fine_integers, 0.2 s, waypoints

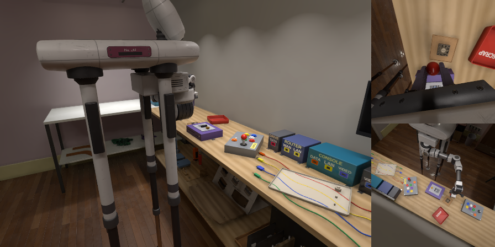R 557 490 150, 0 0 -100, 99 15 0, 31. Base. Camera -169 -879 525, 42 85 -31, 89 -45 -3
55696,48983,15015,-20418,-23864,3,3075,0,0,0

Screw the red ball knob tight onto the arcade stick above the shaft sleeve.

53691,52810,14527,-19118,-24841,-106,0,0,19,0
